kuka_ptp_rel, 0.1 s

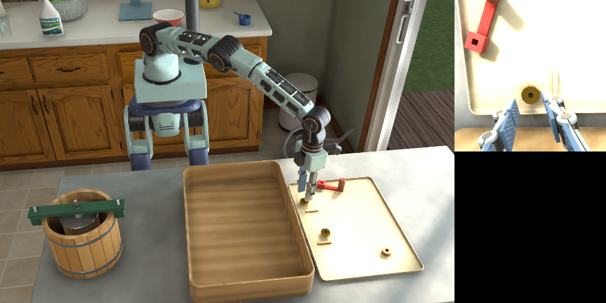R joints -34 75 17 41 -19 66 -57, 554 442 64, 0 -1 -100, 97 23 0, 36. Torso joints 439. Base. Camera 1631 25 1092, -78 11 -61, 14 99 0

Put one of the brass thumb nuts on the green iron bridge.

PTP_REL {A1 0.01, A2 -0.03, A3 -0.01, A4 0.10, A5 -0.01, A6 -0.07, A7 0.02}
